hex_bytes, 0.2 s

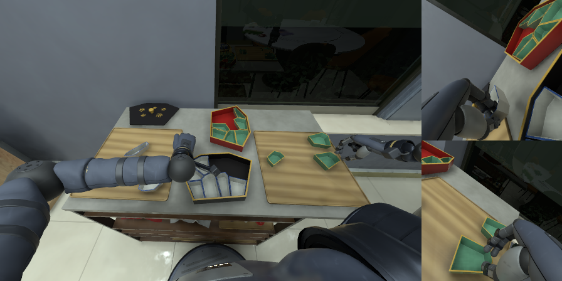R 523 492 355, -17 98 11, -13 -13 98, 14, tips 15 32 124, 24 61 126, 6 61 125, -10 40 66, -22 39 60. L -103 487 377, -31 87 38, -19 34 -92, 0, tips 15 -40 124, 24 -53 125, 6 -54 126, -10 -43 56, -22 -42 51. Base. Head -16 49. Camera 1370, 0 75 66, 100 0 0

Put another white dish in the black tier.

81F7C280276E880643DCC80080080080080080080080080080080080080080080088F85E7A58AC8A799AFFF800800800800800800800800800800800800800800800800800800800800
